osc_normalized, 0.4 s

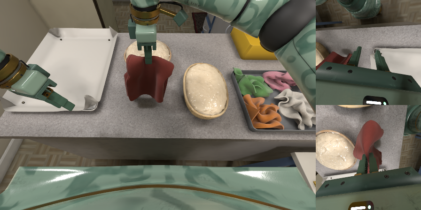R 461 31 203, 0 1 -100, -100 -4 0, 7. L 308 269 171, 0 -26 -97, 32 92 -25, 40. Base. Head 0 60. Camera 118 1 500, 50 0 -87, 0 -100 0

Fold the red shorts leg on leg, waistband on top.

[0.013, -0.001, -0.071, 0.000, 0.000, 0.000, 0.88, 0.000, 0.000, 0.000, 0.000, 0.000, 0.000, 0.28, 0.000, 0.000, 0.000, 0.000, 0.000]
